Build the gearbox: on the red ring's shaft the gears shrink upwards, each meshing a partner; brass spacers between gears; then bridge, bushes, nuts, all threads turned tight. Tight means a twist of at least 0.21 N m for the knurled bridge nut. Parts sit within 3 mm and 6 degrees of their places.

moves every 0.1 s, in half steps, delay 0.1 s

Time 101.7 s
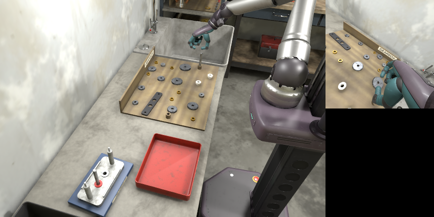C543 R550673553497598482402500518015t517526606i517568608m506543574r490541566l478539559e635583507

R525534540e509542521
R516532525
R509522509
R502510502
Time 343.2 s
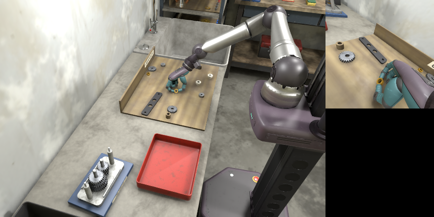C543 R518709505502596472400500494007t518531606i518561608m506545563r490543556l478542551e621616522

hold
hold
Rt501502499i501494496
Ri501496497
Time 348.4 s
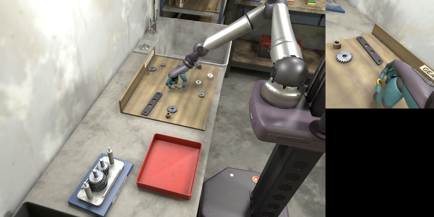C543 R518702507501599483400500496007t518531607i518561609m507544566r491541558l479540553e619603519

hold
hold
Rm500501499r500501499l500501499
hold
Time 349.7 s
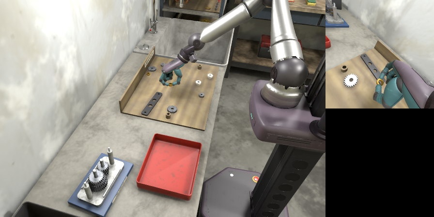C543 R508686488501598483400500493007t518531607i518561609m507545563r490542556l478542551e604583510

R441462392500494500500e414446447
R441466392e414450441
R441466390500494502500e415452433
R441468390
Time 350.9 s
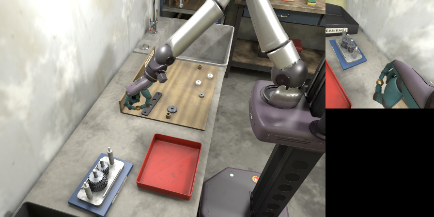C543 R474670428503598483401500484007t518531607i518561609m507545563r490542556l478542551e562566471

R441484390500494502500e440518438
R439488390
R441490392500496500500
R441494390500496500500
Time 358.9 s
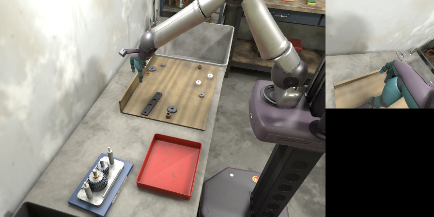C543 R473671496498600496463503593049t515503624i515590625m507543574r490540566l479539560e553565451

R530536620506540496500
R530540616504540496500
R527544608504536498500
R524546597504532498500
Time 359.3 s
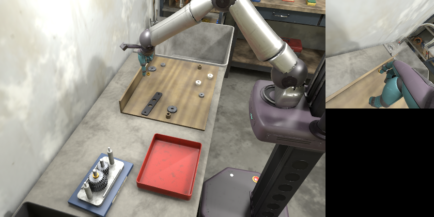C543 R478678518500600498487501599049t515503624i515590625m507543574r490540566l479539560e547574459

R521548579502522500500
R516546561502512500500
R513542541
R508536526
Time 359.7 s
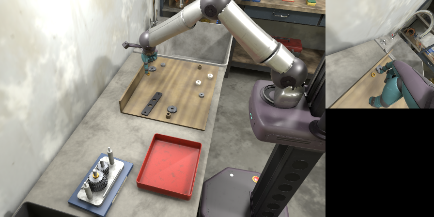C543 R481687532500600500500500600049t515503624i515590625m507543574r490540566l479539560e543582465

R505524512
hold
hold
hold
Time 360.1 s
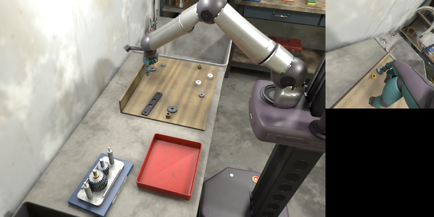C543 R482691534500600500500500600049t515503624i515590625m507543574r490540566l479539560e542585466

hold
hold
R502498498
R500498496
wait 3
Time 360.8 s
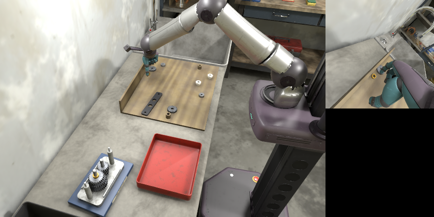C543 R481691534500600500500500600049t515503624i515590625m507543574r490540566l479539560e542585466

R504526500
R504550500
R502558500
R500546500e487532509
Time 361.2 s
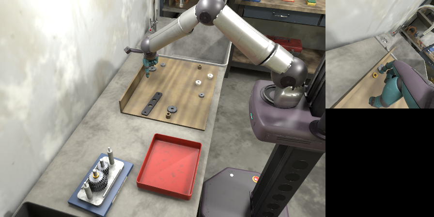C543 R482697534500600500500500600049t515503624i515590625m507543574r490540566l479539560e539589466

R502530500
R504522500
R502514500
R502510500
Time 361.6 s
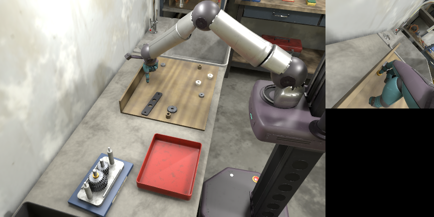C543 R482703534500600500500500600049t515503624i515590625m507543574r490540566l479539560e538592467

hold
hold
R502498496
R503498492
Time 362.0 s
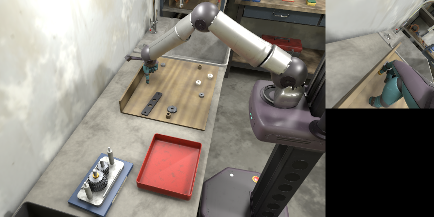C543 R482704534500600500500500600049t515503624i515590625m507543574r490540566l479539560e538593467

R505498484
R507498480
R508498471
R508498469500502500500i500499501
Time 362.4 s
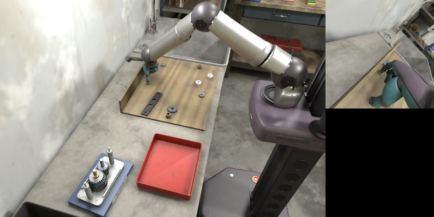C543 R482704531500600500500500600049t515503624i515591625m507543574r490540566l479539560e537591464

R508500465
R508500465
R510500465
R508498467i500499500
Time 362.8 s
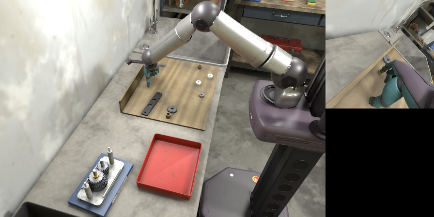C543 R483704525500600500501500600049t515503624i515591626m507543574r490540566l479539560e537589460

R507498478
R503498488
R502492498
R502484500i500499499
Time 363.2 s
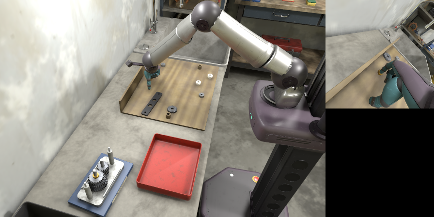C543 R484704521500600500501500600048t515503624i515590626m507543574r490540566l479539560e537588457

R502474500i500500499
R502470500i500501500
R502468500
R502474500
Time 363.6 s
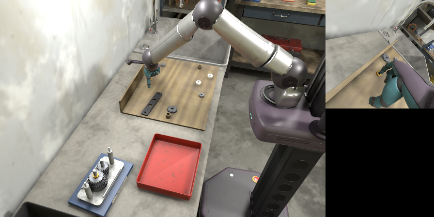C543 R484699521500600500501500600049t515503624i515590625m507543574r490540566l479539560e539585457

R502482500
hold
hold
hold
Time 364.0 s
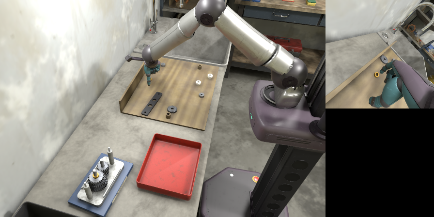C543 R484697521500600500501500600049t515503624i515590626m507543574r490540566l479539560e539583457

R503496514499490508500t500501499i500497497
R506494528499482514500t501508493i500489484
R507502544497476518500t501512484i501489483
R505516550497474520500t500509484i501491487
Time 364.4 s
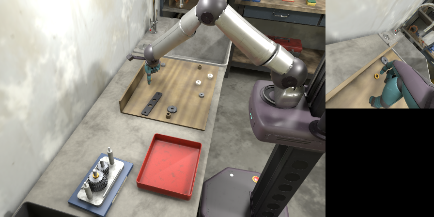C543 R484696524495600499494500600037t516510620i515580615m507543574r490540566l479539560e541582460

R505526546497476518500t500508489i501491496
R506530534499480516500t500508496i500497499
R505520518499486512500i501496500
Rt500503500i500498500
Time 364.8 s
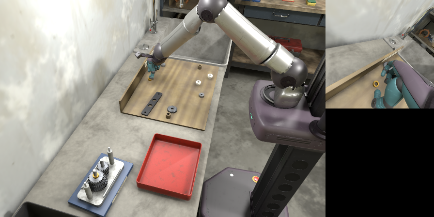C543 R484701532485599496480500598022t516521607i517572608m507543574r490540566l479539560e541584464

hold
R502498500
Rt500499499i500498499
Rt501501500i500499500
R502504500t500501500i500498500r500500499
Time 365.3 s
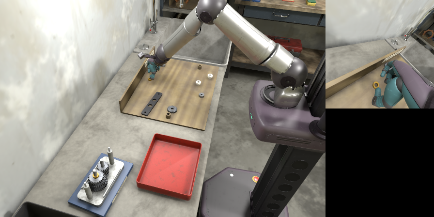C543 R484702532483598496478500597018t517523606i517569607m507543574r490540566l479539560e541584465

R500510500t500501500i500501500r500501500
R500522500i500501500
R500532498
R502532498
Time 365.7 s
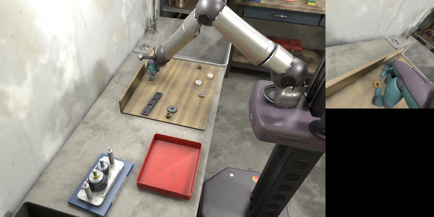C543 R484705532483598496478500597018t517524606i517570607m507543574r490541566l479539559e539588464

R502524500
R502516500
R502510500r500499500
R502506500
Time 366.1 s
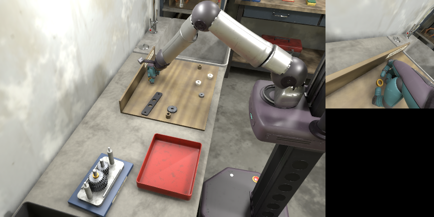C543 R484709532483598496478500597018t517524606i517570607m507543574r490540566l479539560e537591463

hold
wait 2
Rt501505500i501495500
R504500500
Ri501495500
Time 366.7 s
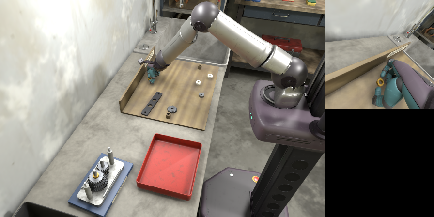C543 R484709532483598496478500597014t517526606i518567607m507543574r490540566l479539559e537591463

Ri500495500
Rt500501500i500495500
Rt500502500i500495500
Rt500499500i500499500
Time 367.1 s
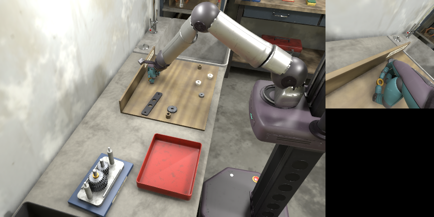C543 R484709532483598496478500597008t518529606i518561608m507543574r490540566l479539559e537591463

Rt500502499i500498499m500500499r500501498l500501499
Rt500504498i501497498m500500497r500500497l501500497
Rr500500497l501500497
R502496498t500504499i501495498m500500497r500500497l501500497
R502490500t500502499m500500497r500500497
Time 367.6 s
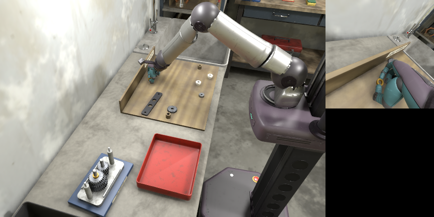C543 R484710532483598496478500597007t518531606i518561608m507543571r490540563l479539557e537591463

R502480500t500501500i500496499m500500497r500500497l500500498
R502470500m500500497r500501498l500501498
R502462500m500501498l500501499e521470511
R500456498m500501500r499501500l500501500e525466512
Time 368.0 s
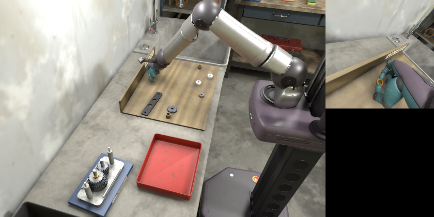C543 R484706532483598496478500598007t518531607i518561608m507543567r491540560l479540554e539587464

R502462500e523470511
R502476500e514482507
Re506494504
hold
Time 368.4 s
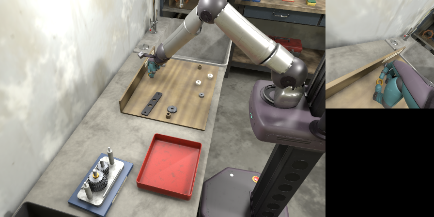C543 R484700532483598496478500597007t518531607i518561608m507544567r490541560l479540554e542583465

R502498500
hold
R502488494
R499472484
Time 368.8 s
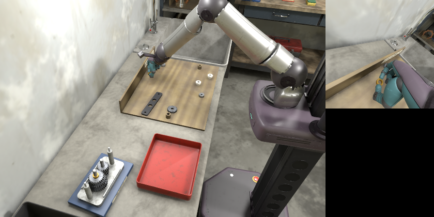C543 R484700532483598496478500598007t518531607i518561608m507544568r490541560l479540554e542583465

R494456466500496500500
R486446445500488500500
R481446423500478500500
R478446405500470500500e530448464
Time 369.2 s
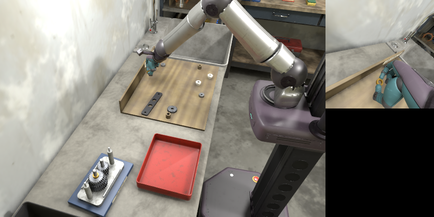C543 R482691523483598495472500596007t518531607i518561608m507544568r490541560l479540554e546576460

R475450391500464500500e530450462
R473454386500462500500e530454464
R472460384500462500500e530460468
R472464384500462500500e530466474
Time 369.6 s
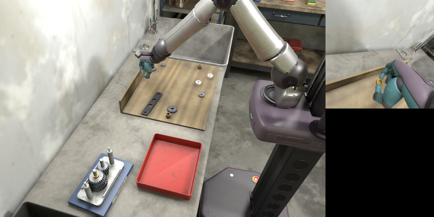C543 R477683503485598492451500587007t518531607i518561608m507544568r490541560l479540554e551567453

R472466382500460500500e529470480
R472466380500460500500e527474486
R472468380500460500500
R472472380498460500500
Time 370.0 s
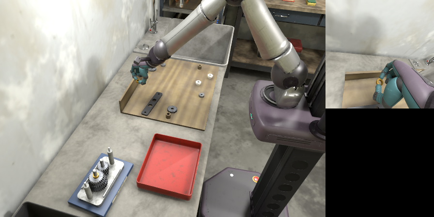C543 R472677481487599489431499572007t518531607i518561608m507544568r490541560l479540554e556562449

R472474380498460500500
R470474382498460500500
R470476380500460500500
R470478380500460500500
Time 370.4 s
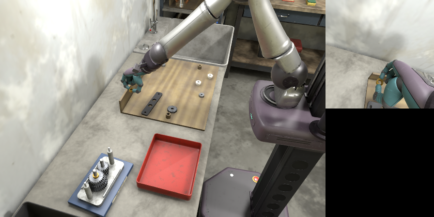C543 R466672459491599486415500552007t518531607i518561608m507544568r490541560l479540554e559560450

R472480378500460500500
R472482380498460500500e487514521
R472484380498460500500e481520523
R470486380498460500500e473526524
